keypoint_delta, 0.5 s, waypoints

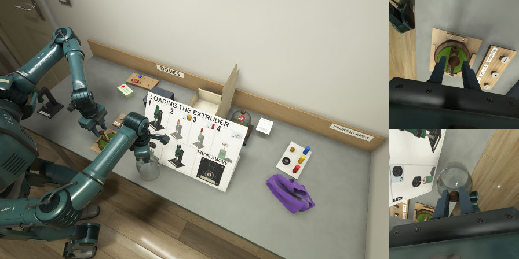R -182 783 452, -2 100 1, 14 1 -99, 20. L -415 847 623, 0 100 0, 44 0 90, 33. Base. Camera 939, 0 80 60, 100 0 0

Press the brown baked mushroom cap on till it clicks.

R500499500503501480497500520 L499489500 B500500500
